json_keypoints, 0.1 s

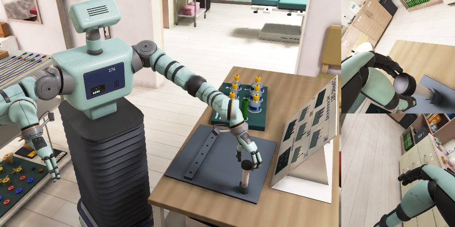R 428 -366 231, 0 0 -100, 100 0 0, 81, tips 13 -10 103, 18 89 104, 3 90 105. L 730 217 145, 0 0 -100, -99 -13 0, 47, tips 13 -9 104, 20 -69 105, 5 -69 106. Base. Camera 1306 -507 925, -69 48 -53, 59 81 -3
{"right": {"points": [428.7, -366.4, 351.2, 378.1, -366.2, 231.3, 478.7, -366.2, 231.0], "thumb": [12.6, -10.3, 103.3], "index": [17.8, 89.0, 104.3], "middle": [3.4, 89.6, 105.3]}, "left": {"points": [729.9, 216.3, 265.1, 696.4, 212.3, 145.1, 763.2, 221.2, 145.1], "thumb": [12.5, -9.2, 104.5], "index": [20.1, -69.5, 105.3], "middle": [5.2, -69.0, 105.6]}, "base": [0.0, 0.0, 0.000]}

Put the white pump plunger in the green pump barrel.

{"right": {"points": [428.9, -366.1, 351.2, 378.3, -366.0, 231.3, 478.9, -366.0, 231.1]}, "left": {"points": [729.8, 216.4, 265.3, 700.8, 212.8, 145.3, 758.8, 220.6, 145.3], "thumb": [12.5, -14.2, 104.5], "index": [20.1, -64.5, 105.3], "middle": [5.2, -64.0, 105.6]}}
